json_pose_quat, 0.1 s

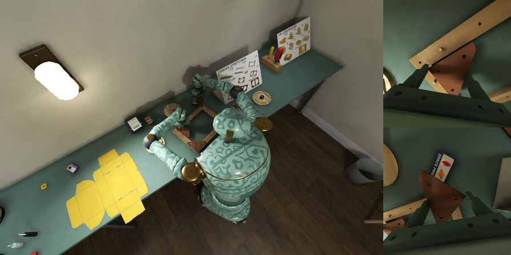R 658 -168 885, 0 0 -100, 11 -99 0, 87. L 519 81 828, 0 0 -100, -52 -85 0, 87. Base. Camera -149 306 1999, 47 -21 -86, -53 -84 -9
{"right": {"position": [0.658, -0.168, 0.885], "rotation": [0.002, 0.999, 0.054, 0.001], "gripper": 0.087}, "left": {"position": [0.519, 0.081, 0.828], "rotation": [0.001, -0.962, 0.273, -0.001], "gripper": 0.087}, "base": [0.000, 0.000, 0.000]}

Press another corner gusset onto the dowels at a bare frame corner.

{"right": {"position": [0.658, -0.168, 0.886], "gripper": 0.077}, "left": {"position": [0.534, 0.107, 0.828], "rotation": [0.000, -0.962, 0.272, 0.000], "gripper": 0.077}}
